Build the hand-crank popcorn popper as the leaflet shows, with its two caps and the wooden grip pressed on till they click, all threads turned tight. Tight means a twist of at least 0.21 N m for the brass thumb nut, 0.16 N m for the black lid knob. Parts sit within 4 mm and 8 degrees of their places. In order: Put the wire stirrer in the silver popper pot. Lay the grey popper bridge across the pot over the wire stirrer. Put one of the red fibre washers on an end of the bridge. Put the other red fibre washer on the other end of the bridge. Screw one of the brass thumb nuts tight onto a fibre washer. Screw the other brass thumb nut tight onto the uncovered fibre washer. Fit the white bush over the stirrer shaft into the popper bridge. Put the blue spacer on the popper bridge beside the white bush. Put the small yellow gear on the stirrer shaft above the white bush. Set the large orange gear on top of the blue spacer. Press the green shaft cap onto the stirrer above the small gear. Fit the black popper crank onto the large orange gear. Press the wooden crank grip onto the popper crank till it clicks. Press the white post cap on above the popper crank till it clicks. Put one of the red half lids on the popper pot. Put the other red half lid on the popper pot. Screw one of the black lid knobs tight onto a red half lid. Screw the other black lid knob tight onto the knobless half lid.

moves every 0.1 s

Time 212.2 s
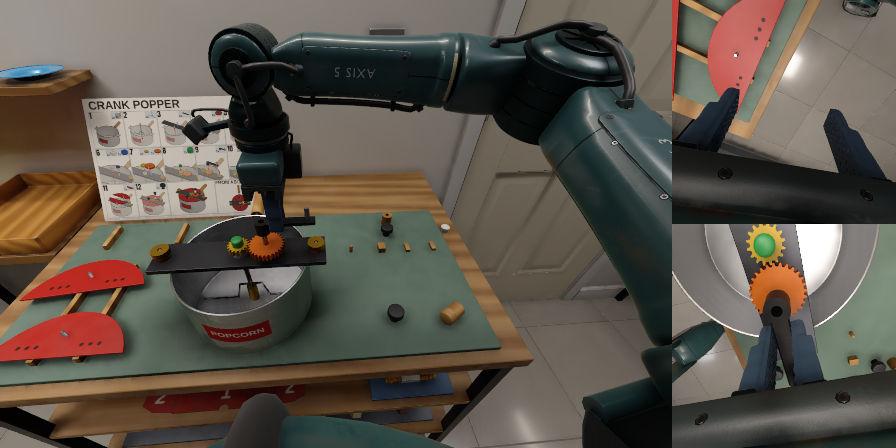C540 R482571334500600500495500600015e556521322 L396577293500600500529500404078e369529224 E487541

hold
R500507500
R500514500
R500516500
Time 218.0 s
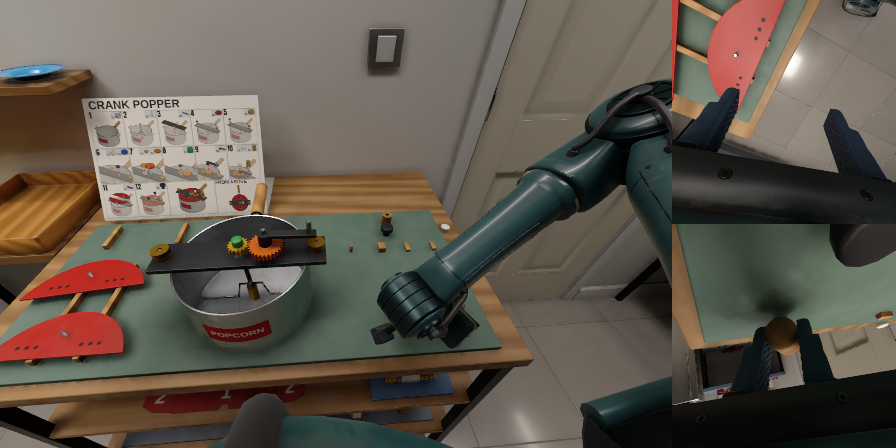C540 R556612322556571543447491584024e584532320 L396577293500600500529500404078e369529224 E487541

R493492514523525520500
R491496516525528523500
R492497516525528525500e510508496
R492499515525528526500e510507497
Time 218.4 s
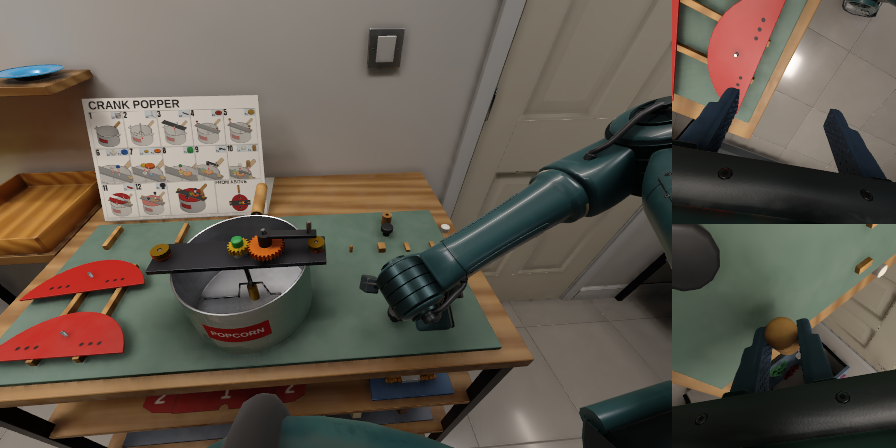C540 R553610330549572549500444583024e589535318 L396577294500600500529500404078e369529224 E487541

R493500514524528526500e510513496
R493500513523528527500e511515495
R493500513523529528500e510513496
R493500513522529528500
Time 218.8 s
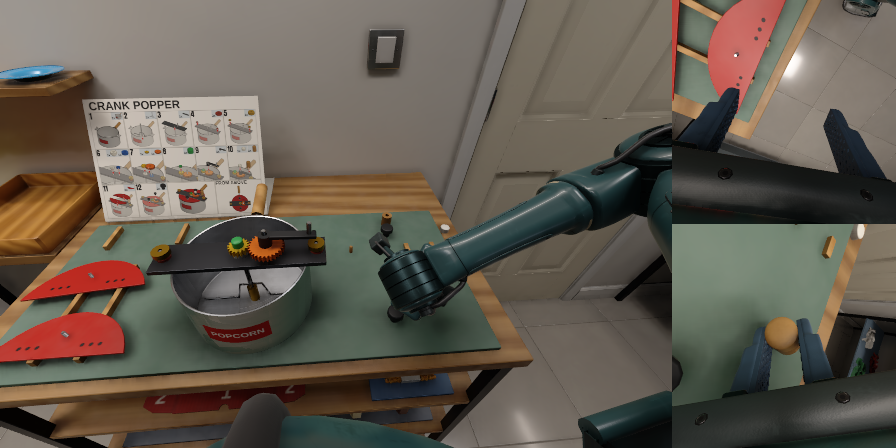C540 R550610336542572555556431546024e593541316 L396577294500600500529500404078e369530224 E487541

R492502514520528529500
R492502514519528529500
R492501514519528530500
R492501515519529531500
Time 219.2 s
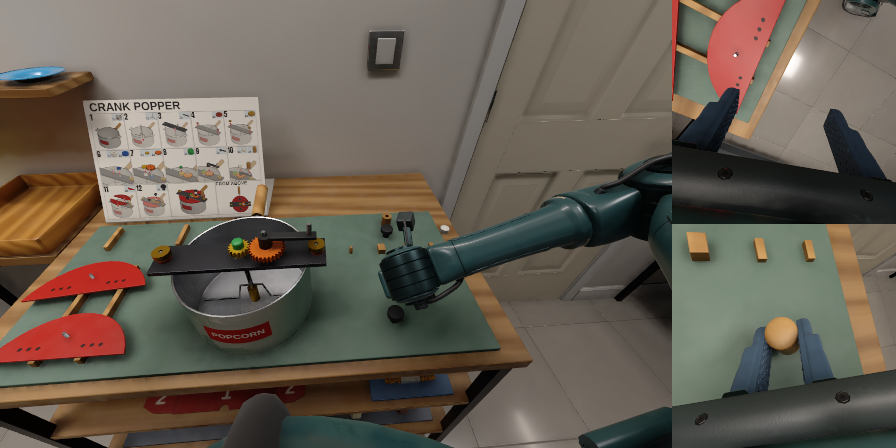C540 R547611342535572560591459496024e597548314 L396578293500600500529500404078e369530224 E487541

R492501516517528530500
R492502517514524527500
R492502515511519522500e501507499
R495501509507511513500
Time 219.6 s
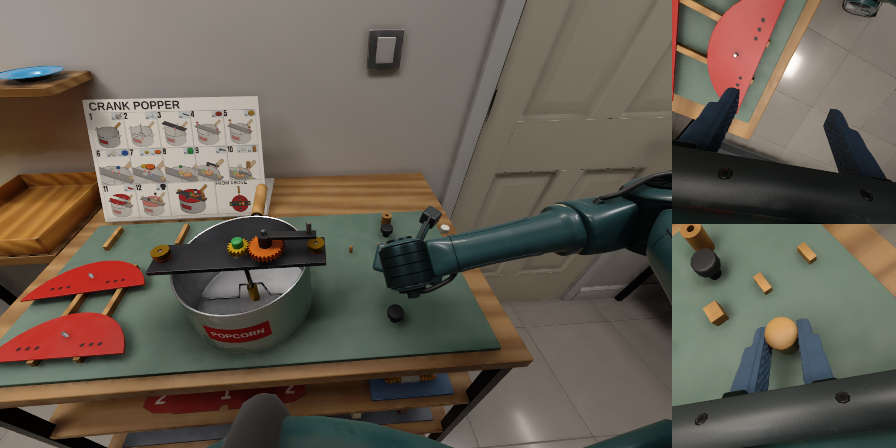C540 R544611348530571564592496462024e599553313 L396577293500600500529500404078e369529224 E487541

hold
hold
hold
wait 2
R499504499499500501500
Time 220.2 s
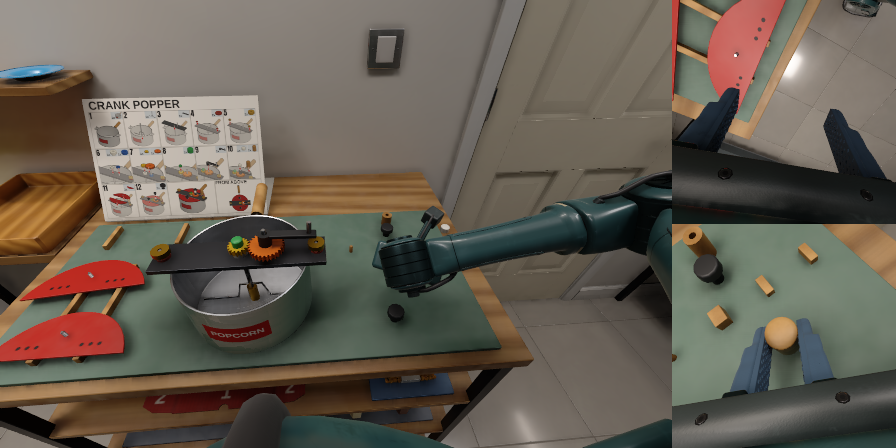C540 R543611349529570565591500459024e599552313 L396577293500600500529500404078e369529224 E487541

R499507499498500501500
R500508499498500501500
R500506500499500501514
R500504500
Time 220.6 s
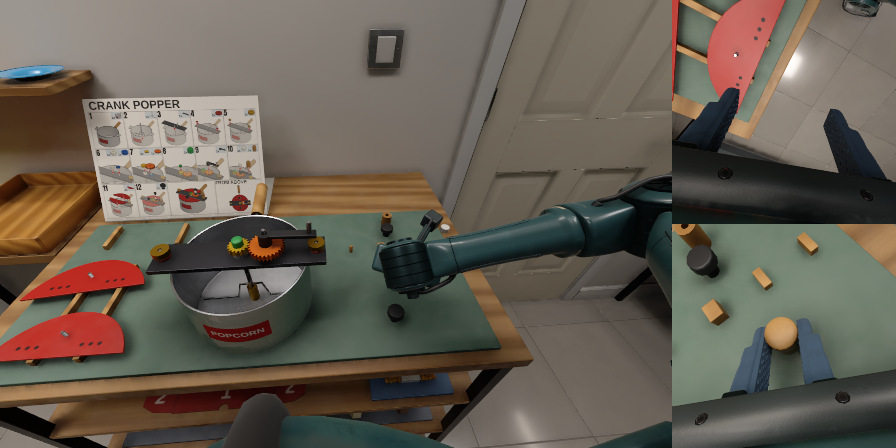C540 R543614349528572563591500459029e599554312 L396577294500600500529500404078e369529224 E487541

hold
hold
hold
hold
R500499500495500502500
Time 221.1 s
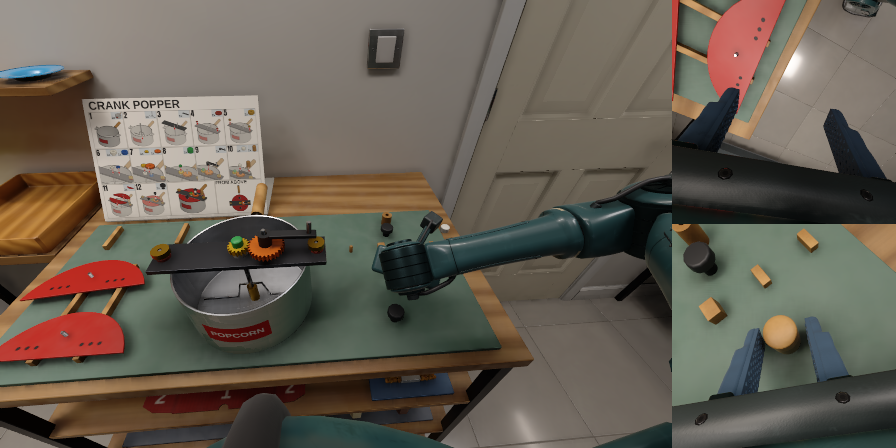C540 R543614349528572563591501459038e599554312 L396577293500600500529500404078e369529224 E487541

R500499500490500504500
R500499500486500506500
R500499499484500507500
R500499499483500507500
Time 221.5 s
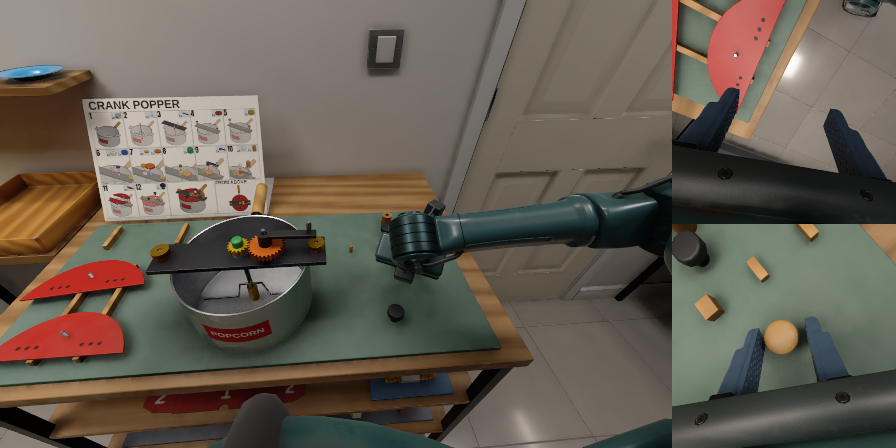C540 R543614348521585548591501459038e603551310 L396577293500600500529500404078e369529224 E487541

R499500499483500507500
R499500499483500507500
R500500499482500507500
R500501499482500507500
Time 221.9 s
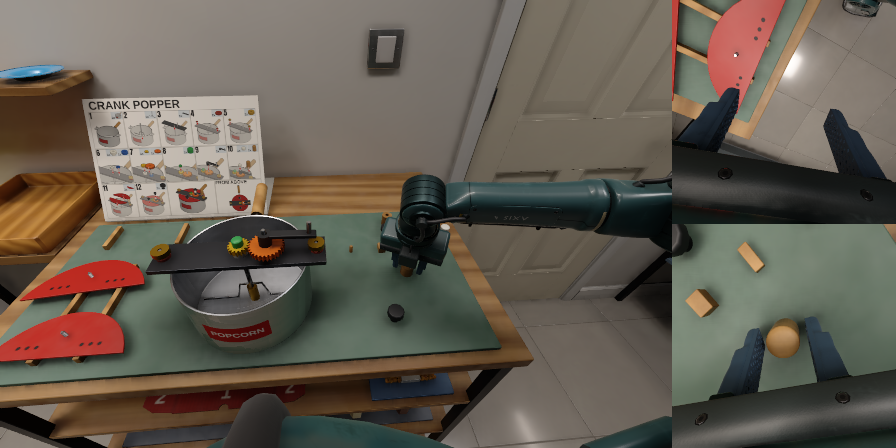C540 R543614348512596527591500459038e605550308 L396577293500600500529500404078e369529224 E487541

R499502499483500507500
R499502499486500506500
R500501499489500505500
R500500500494500503500
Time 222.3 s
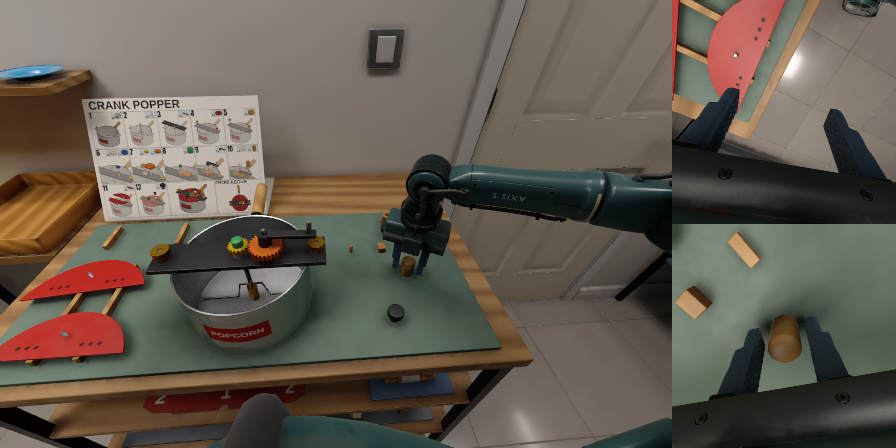C540 R542614348501600502591500459038e605550308 L396577293500600500529500404078e369529224 E487541

hold
hold
hold
R500500499
R500499499500500500462
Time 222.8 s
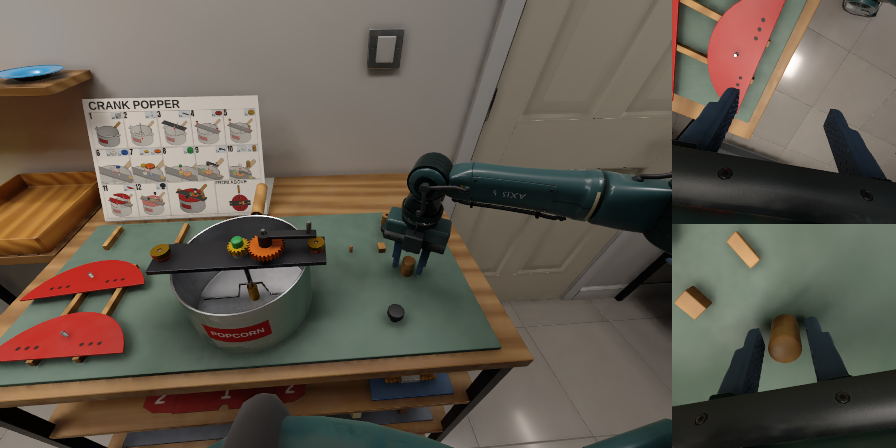C540 R542614348500600500591500459038e605550308 L396577293500600500529500404078e369529224 E487541

hold
hold
hold
hold
hold
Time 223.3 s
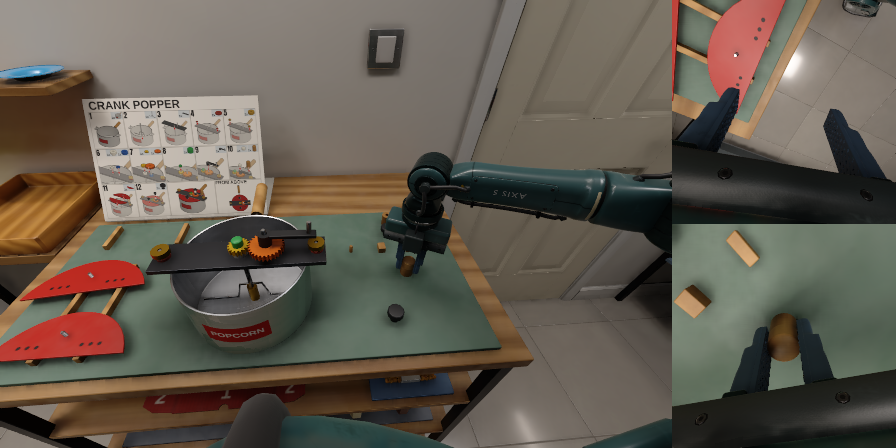C540 R542614347500600500591500459024e605550308 L396577293500600500529500404078e369529224 E487541

R500491500
R498480499e500489501
R491469497500498500500
R484462494500495499500
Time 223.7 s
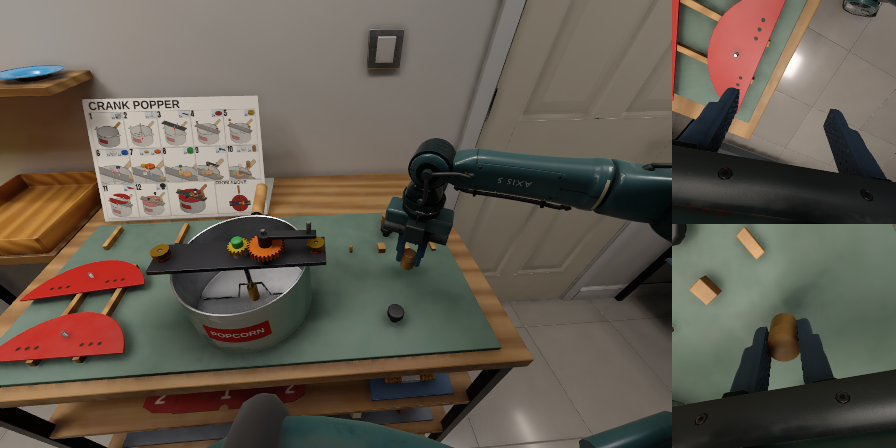C540 R541606347500600500592500460024e605547309 L396577294500600500529500404078e369529224 E487541

R477460491499493500500
R472461489499492500500
R469463488500491500500
R468465487500491500500
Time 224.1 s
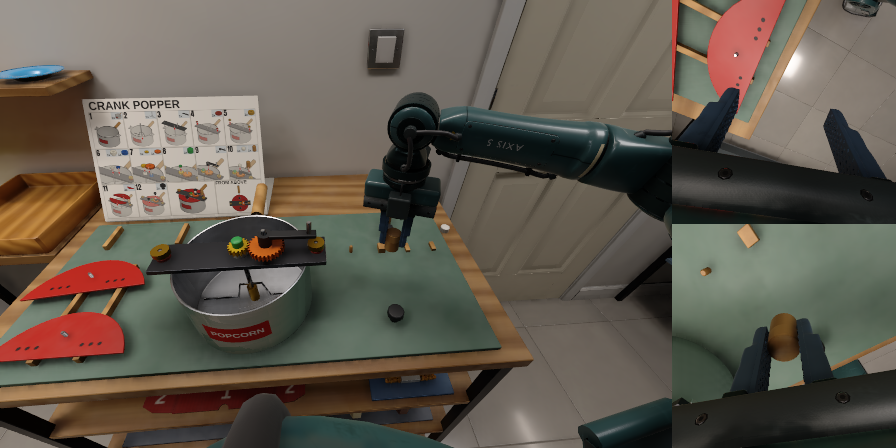C540 R531591343500600500595500470024e597540314 L396577293500600500529500404078e369529224 E487541

R467466487500491500500
R465467487500491500500
R464469487500491500500
R464470486500491500500e467480509
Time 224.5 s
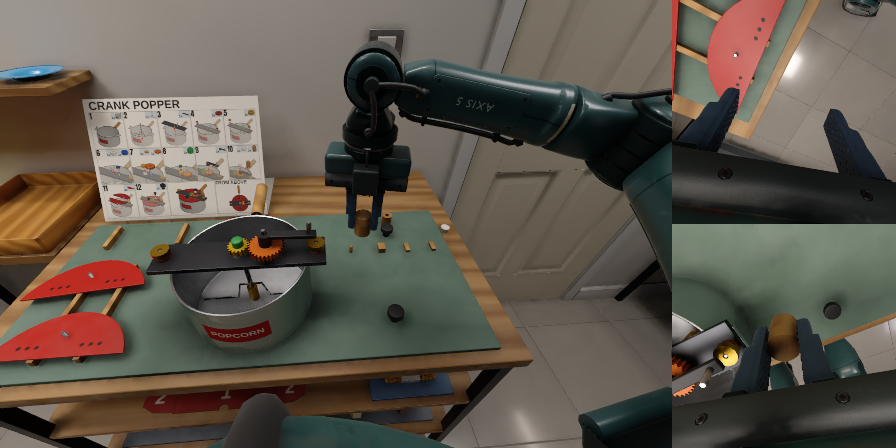C540 R516576338500600500599500483024e585534320 L396577293500600500529500404078e369529224 E487541

R462472485499492500500
R462476485499493500500
R467486487500494501500
R475495490500496501500
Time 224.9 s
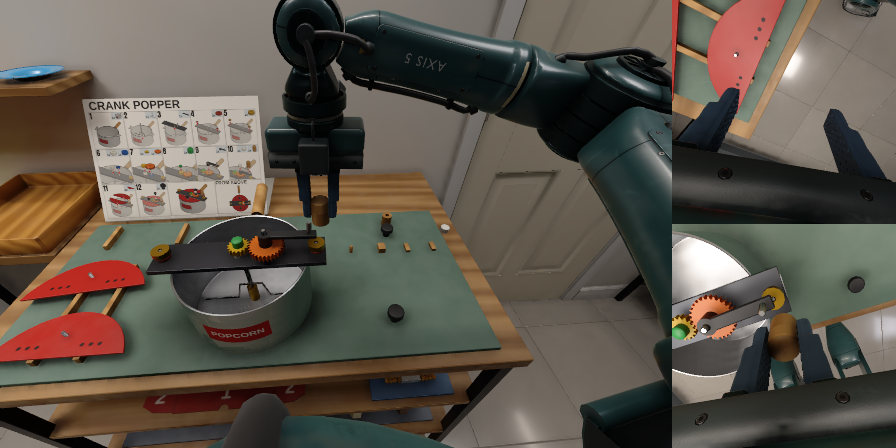C540 R498564331500600500600500496024e570527323 L396577293500600500529500404078e369529224 E487541

R486500495
hold
hold
hold
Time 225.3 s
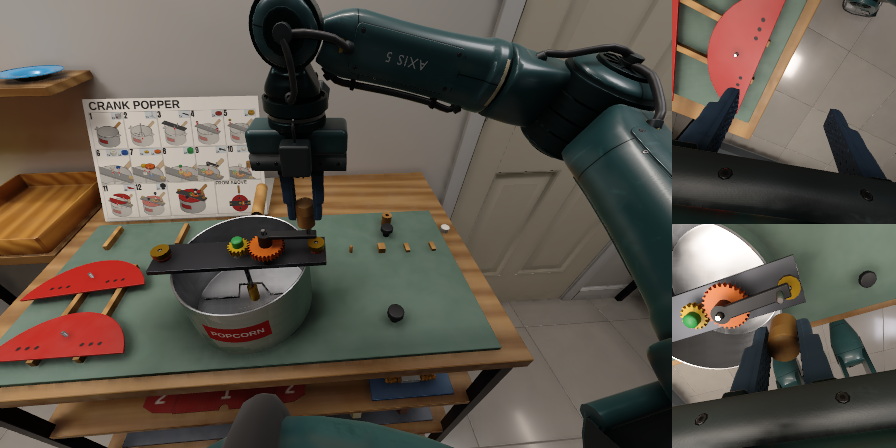C540 R494564330500600500600500498024e566526323 L396577293500600500529500404078e369529224 E487541

R501502507501500502500
R501504513501500503500
R501506512500500503500
R500509508500500503500
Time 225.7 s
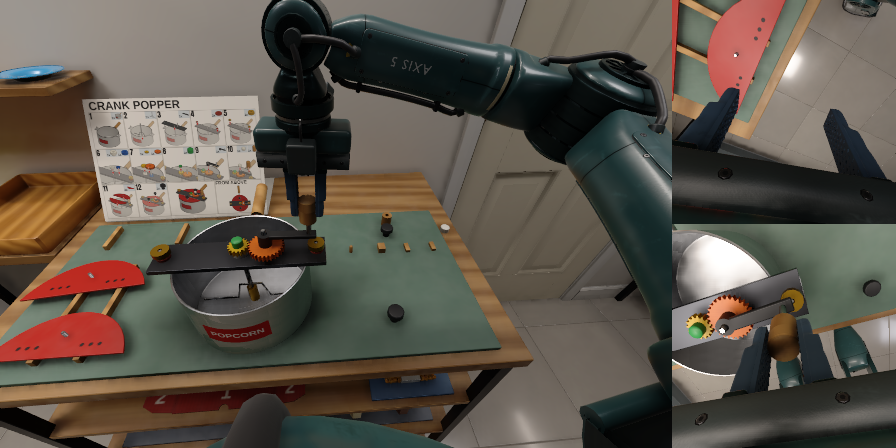C540 R494566334496600500600504498024e568528323 L396577293500600500529500404078e369529224 E487541

R500509504
R500507501
R500504500
hold
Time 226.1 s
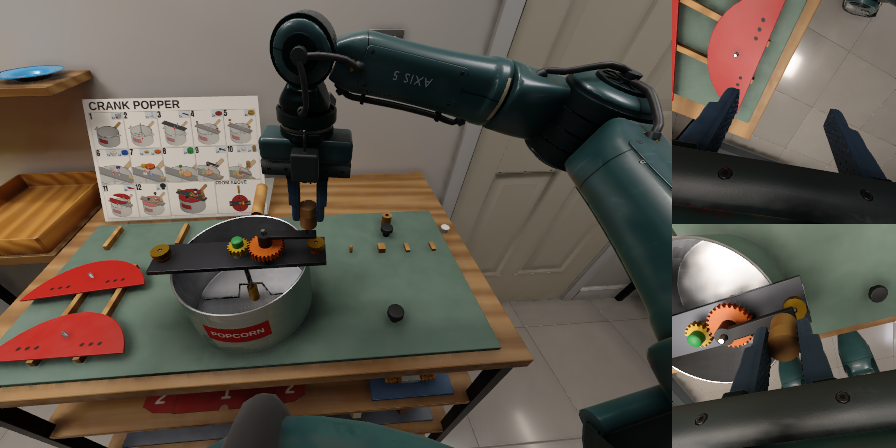C540 R494569335495600500600505498024e569530324 L396577293500600500529500404078e369529224 E487541

hold
hold
R500506498
R500512497
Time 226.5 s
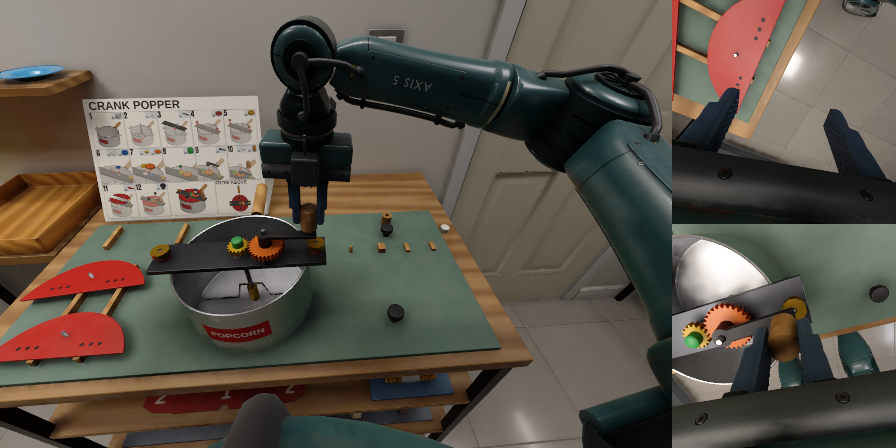C540 R494571334495600500600505498024e569531324 L396577293500600500529500404078e369529224 E487541

R499513498
R499511499
R500510499
R500513499
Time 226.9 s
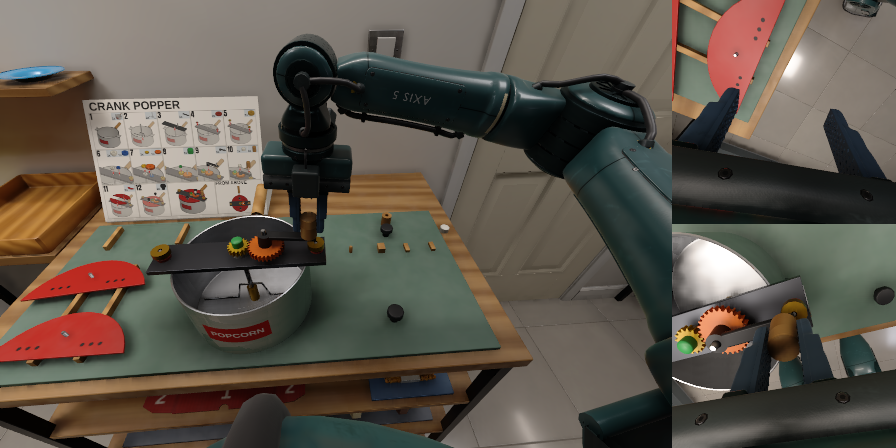C540 R494574334494600501600506498024e570533324 L396577294500600500529501404078e369529224 E487541

R500516500
R499518500
R499518500
hold
hold
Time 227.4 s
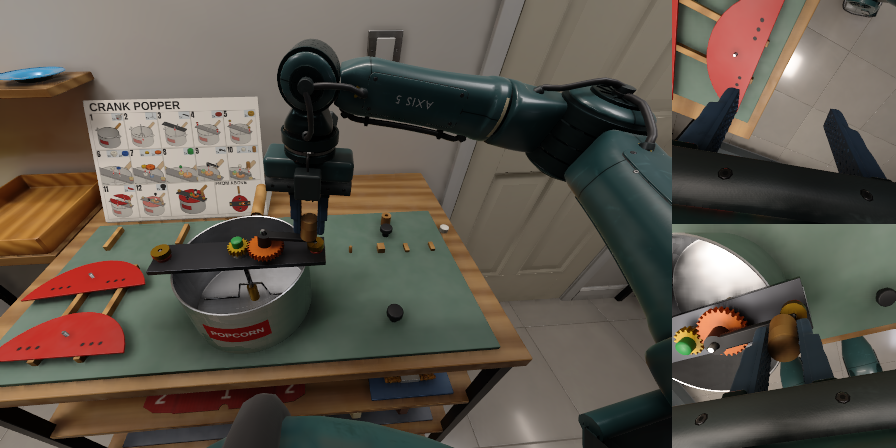C540 R494575335493600502600507498024e570533324 L396577294500600501529501404078e368529224 E487541

R499512500
R499507500
R499502500
R499498500499500499514
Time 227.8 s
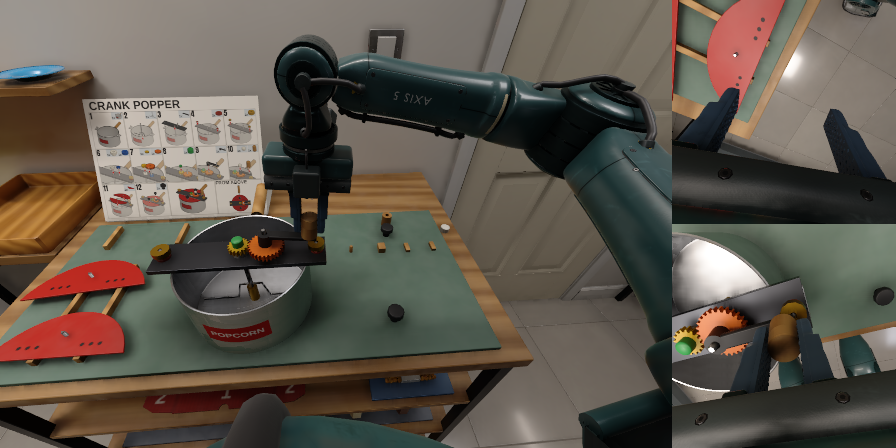C540 R494574334495600501600505498024e570533324 L396577293500600500529500404078e369529224 E487541

R499498500
hold
hold
hold
hold
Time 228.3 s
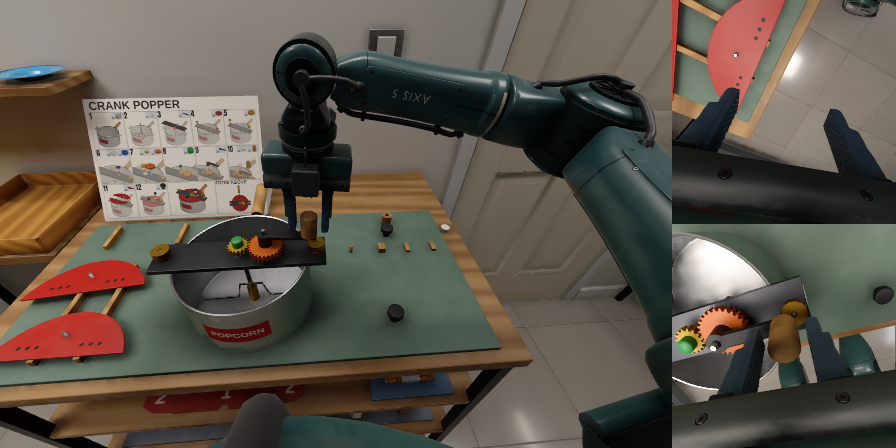C540 R494574334495600500600505498038e570532324 L396577293500600500529500404078e369529224 E487541

R500487500
R502475501500500500496
R513474508500504499500
R526481517500509499500
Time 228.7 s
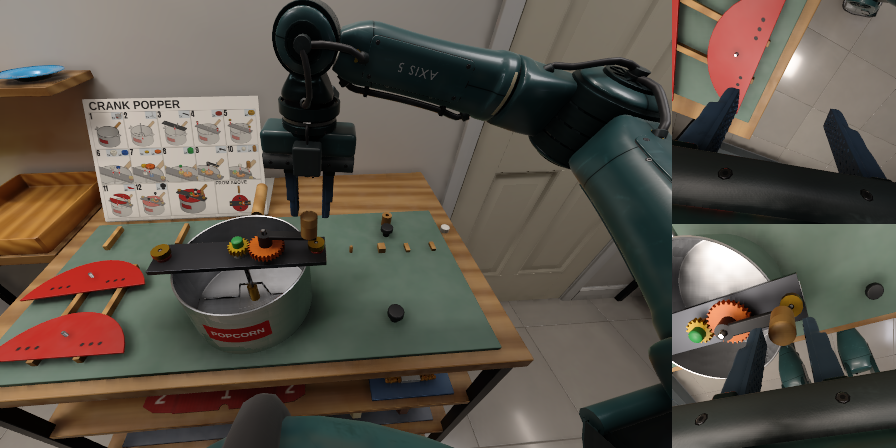C540 R497565335495600500600505495034e571529323 L396577294500600500529500404078e369529224 E487541

R537494524499513500500
R543506528499517500500
R544514529499519499500
R542517528499521499500
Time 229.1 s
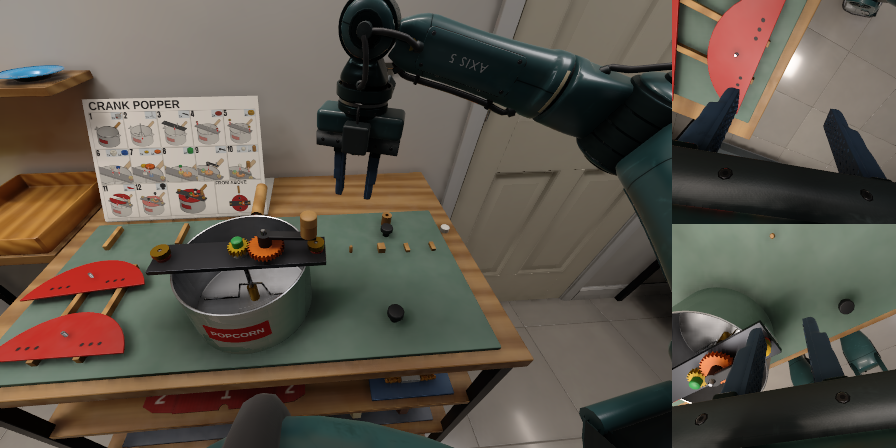C540 R514566346496600500596504471034e584531320 L396577293500600500529500404078e369529224 E487541

R542519527499523499500
R542520527500523498500
R541521526500524498500
R541522526499525499500
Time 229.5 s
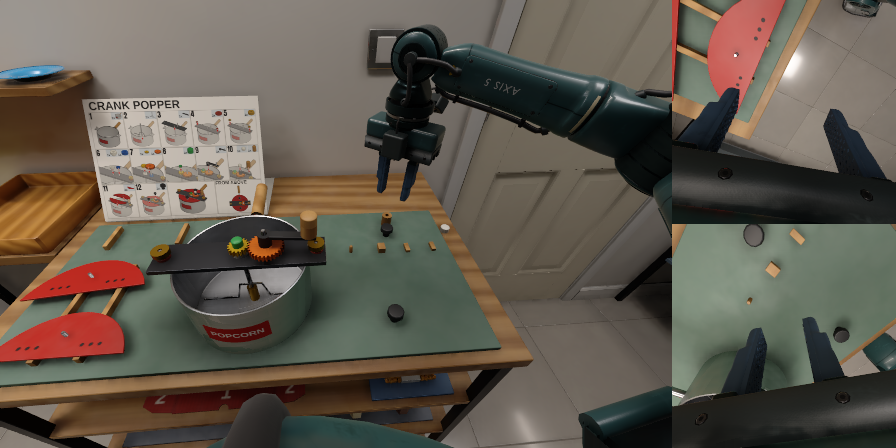C540 R531574356497600500582503443034e594535316 L396577293500600500529500404078e369529224 E487541

R540524526499525499500e515506492
R540525526500525499500
R539525525500524499500
R538528524500523499500
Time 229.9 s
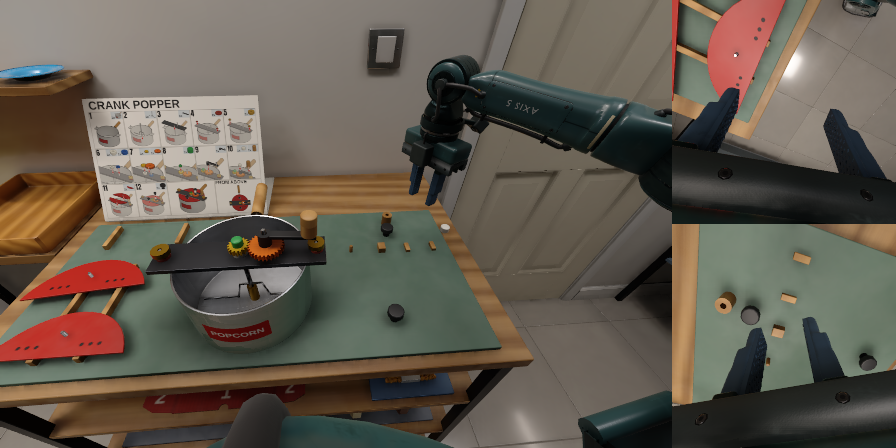C540 R549584368498600500555501416034e600539312 L396577293500600500529500404078e369529224 E487541

R537530524500522499500
R536532523500521499500
R533535521500519499500
R530537519501516499500
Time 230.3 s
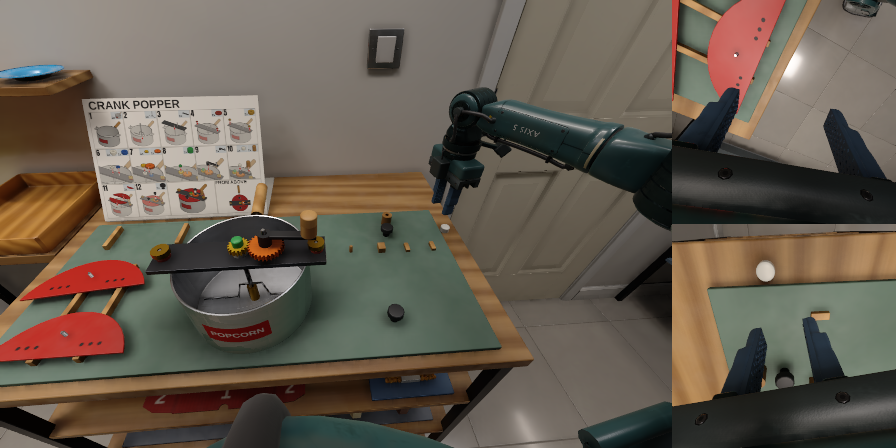C540 R567600379499600499521500402034e601544312 L396577293500600500529500404078e369529224 E487541

R521536514501512499500
R513532508500509499500
R506519504500505499500
hold
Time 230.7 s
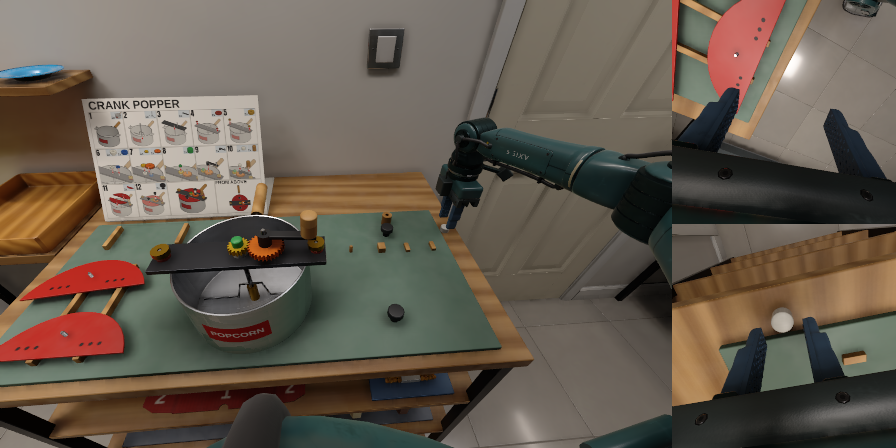C540 R574613383500600499506499400034e599549313 L396577293500600500529500404078e369529224 E487541

hold
hold
R501507500
R502514500
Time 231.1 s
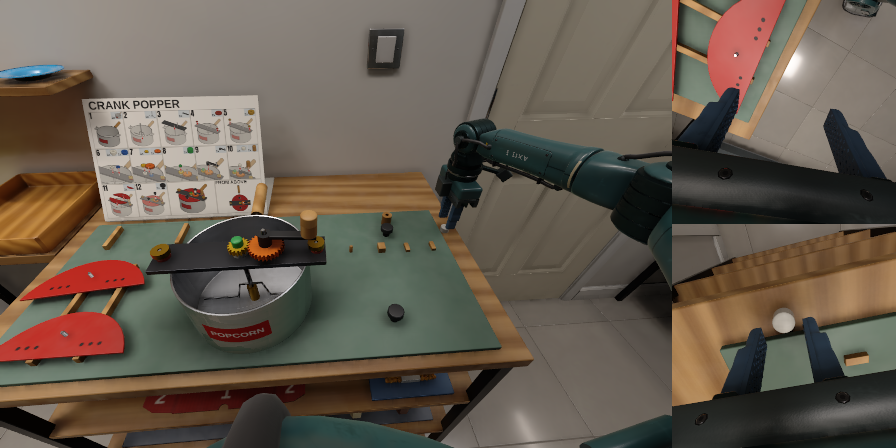C540 R574614383500600500507500400034e599550313 L396577293500600500529500404078e369529224 E487541

R501516500
R500512500
R500506500
hold
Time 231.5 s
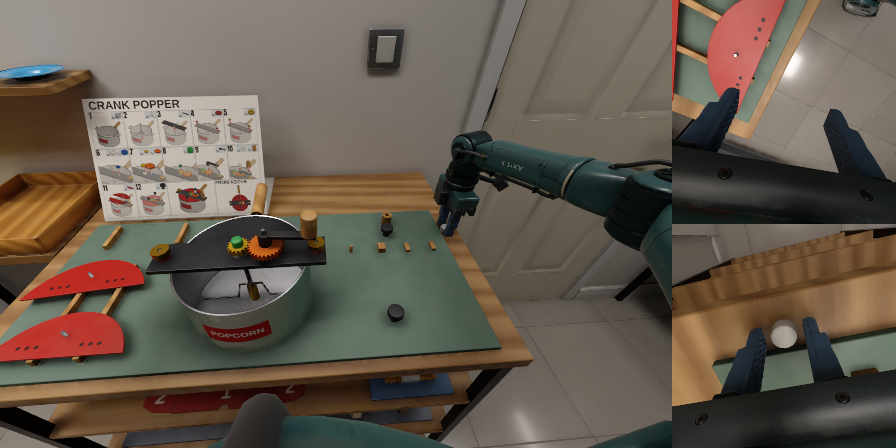C540 R575619383500600500507500400034e598552313 L396577293500600500529500404078e369529224 E487541

hold
R500500500500500500466
hold
hold
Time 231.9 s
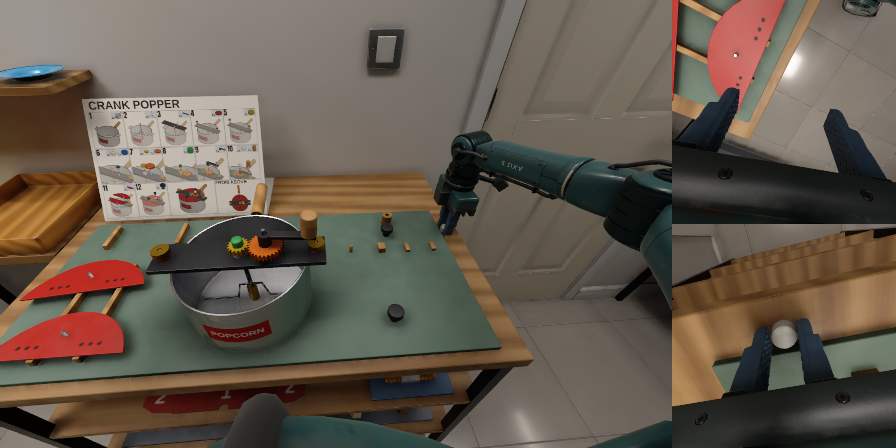C540 R575619383500600500507500400025e598552313 L396577293500600500529500404078e369529224 E487541

hold
hold
hold
R499489499
R496478498
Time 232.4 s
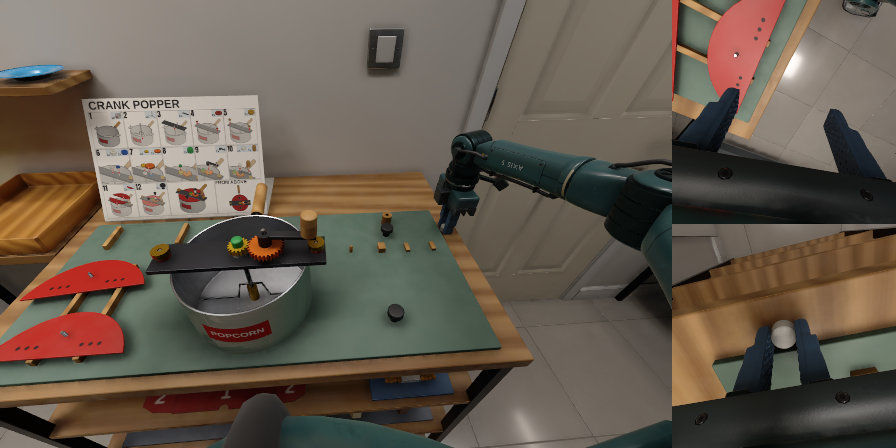C540 R574617383500600500507500400021e598551313 L396577293500600500529500404078e369529224 E487541

R484470494500498500500
R470468489500497500500
R462469485500496500500
R458471482500495500500
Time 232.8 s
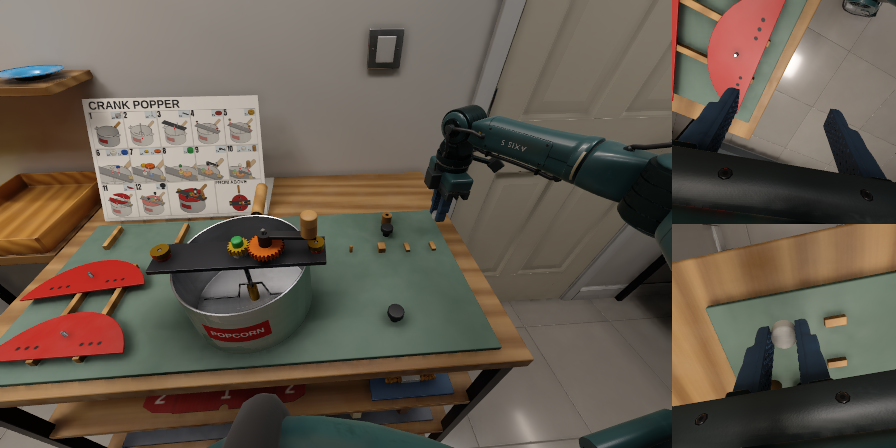C540 R563604378501600500511500401021e599546313 L396577293500600500529500404078e369529224 E487541

R457474482499495501500e492487506
R456476482499495501500
R456477481500494500500
R455478480500494500500
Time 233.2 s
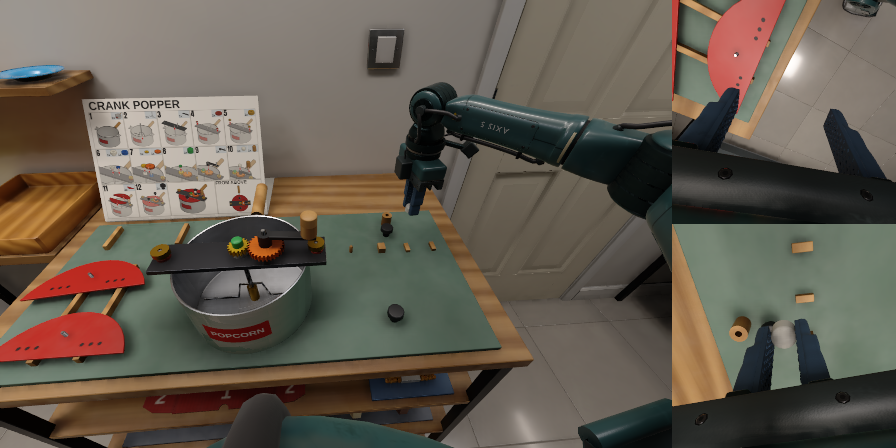C540 R544593371500600500519500402021e594541316 L396577293500600500529500404078e369529224 E487541

R455478480499494500500
R455480480499493500500
R454480479500493500500
R454481479500494500500
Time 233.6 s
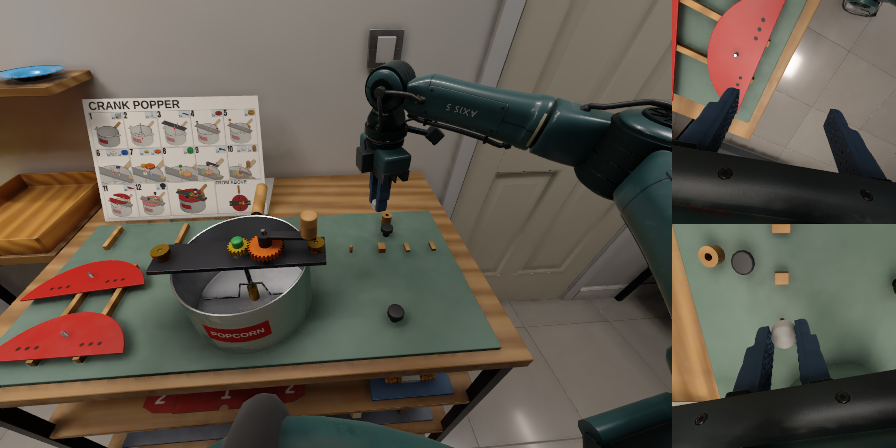C540 R523584362501600500529500404021e584537320 L396577293500600500529500404078e369529224 E487541

R454481479500494501500
R455482478500494501500
R455483477500494500500
R454484477500494500500
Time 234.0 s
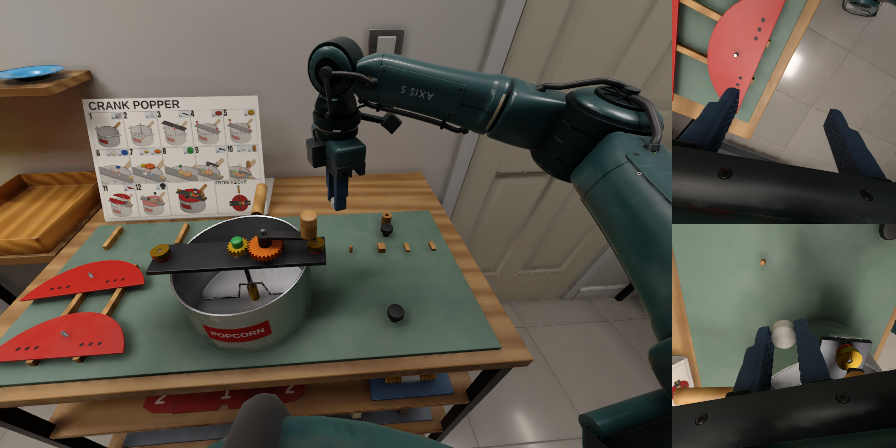C540 R503576353500600500537500407021e570533324 L396577293500600500529500404078e369529224 E487541

R455485476500494500500
R456486475499495500500
R456488473499495501500
R458491471500496501500
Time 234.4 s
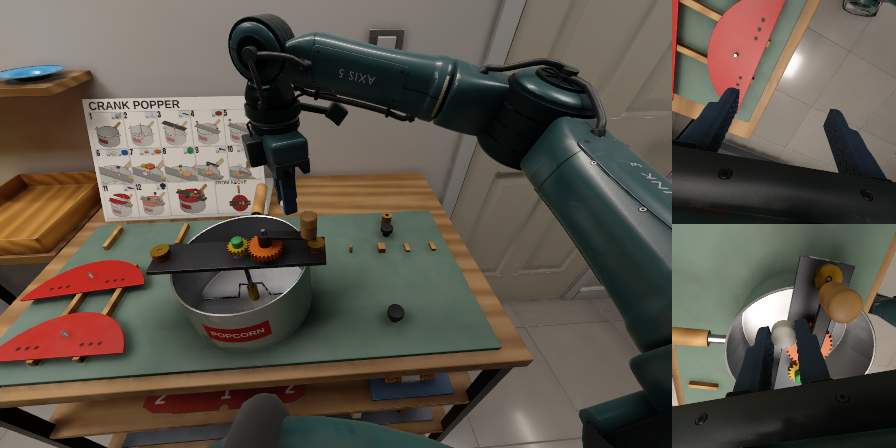C540 R483570342500600500545499411021e553529324 L396577293500600500529500404078e369529224 E487541

R468497470500497500500
R480503473500498500500
R491504484
hold
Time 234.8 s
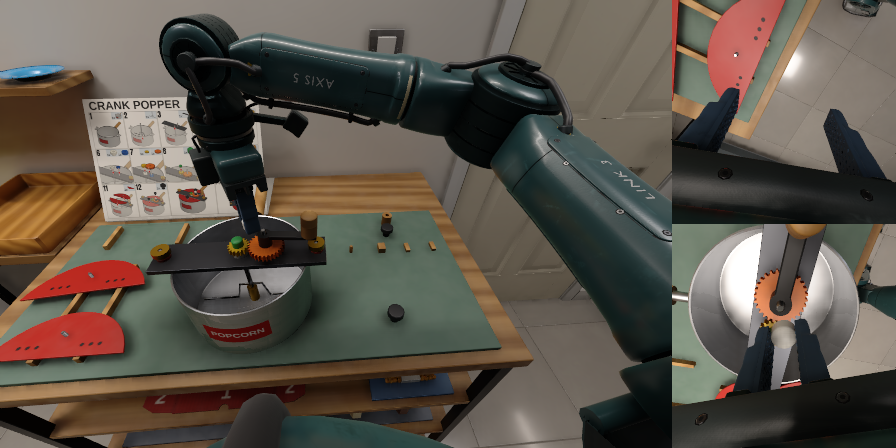C540 R473569332500600500548500412021e545528323 L396577294500600500529500404078e369529224 E487541

hold
R500500500
R501500501
R506502504
R511505507
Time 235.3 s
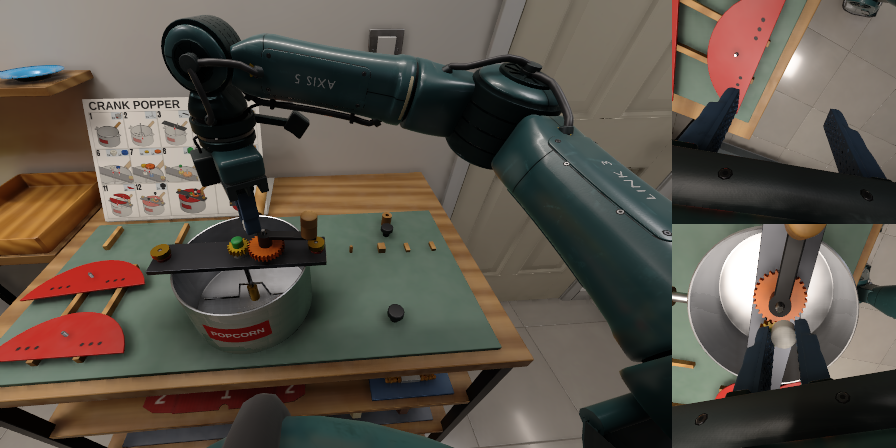C540 R473570332500600500548500412021e546529323 L396577293500600500529500404078e369529224 E487541

R509508506
R505509503
R501509501500499500500
R500508500
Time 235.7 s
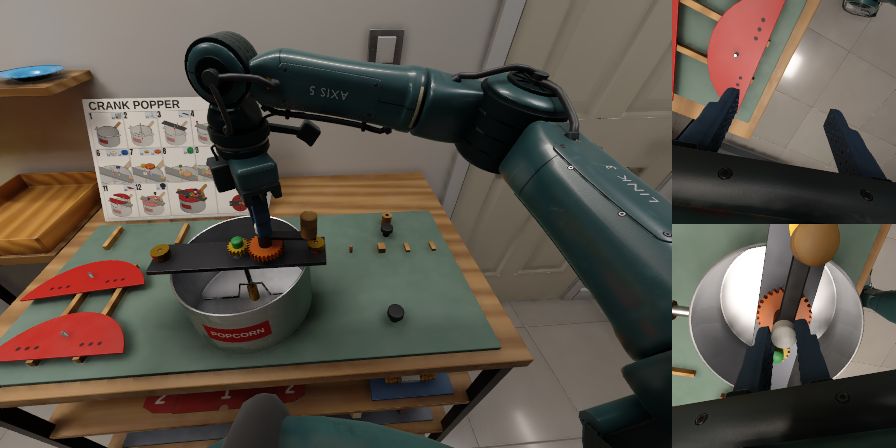C540 R476574334500600500548500412021e549531324 L396577293500600500529500404078e369529224 E487541

R500505500
hold
hold
R500505500
R500509500
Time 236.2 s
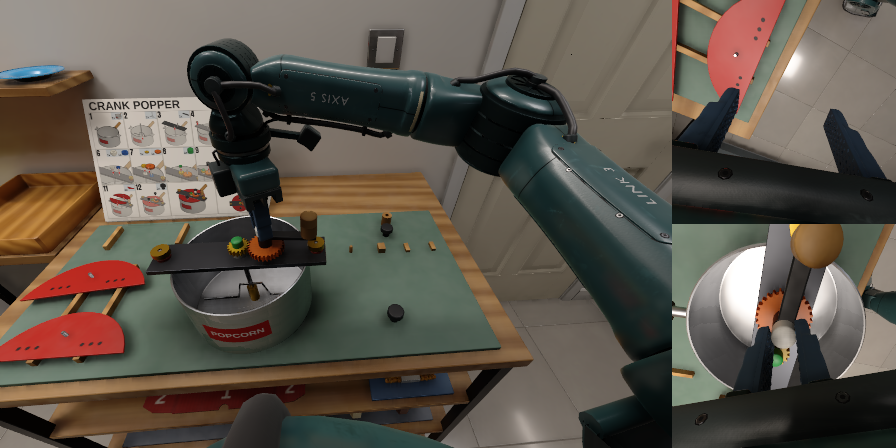C540 R476575334500600500548500412021e549531324 L396577294500600500529500404078e369529224 E487541

R500513500
R500516500
R500516500
hold
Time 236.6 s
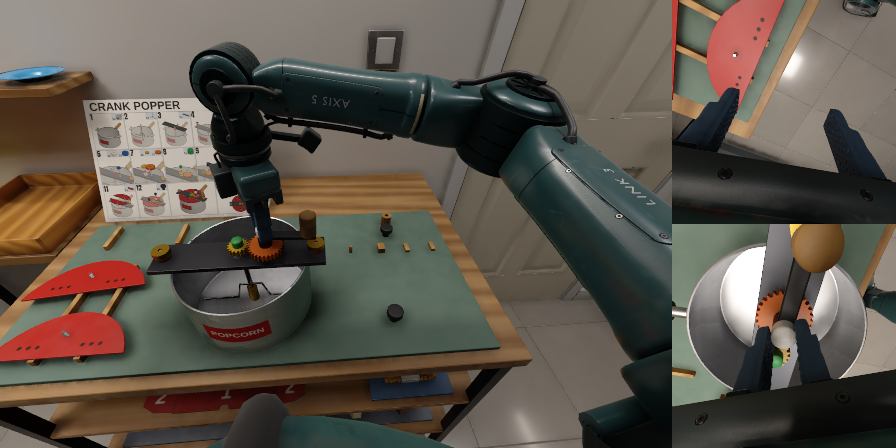C540 R476575334499600501548501412021e549532325 L396577294500600501529501404078e369529224 E487541

R500513500
R500510500
R500504500
R500499500
R500498500
